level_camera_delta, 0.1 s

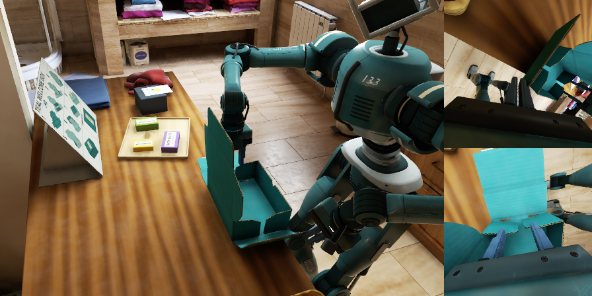R 48 696 969, 2 100 1, 93 -2 36, 53. L 230 688 659, -37 84 40, -58 -54 61, 5. Base. Camera 778, 1 55 83, 100 -3 0

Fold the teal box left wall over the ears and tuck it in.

R502510501501499499501 L489479518496515503510 B500500500
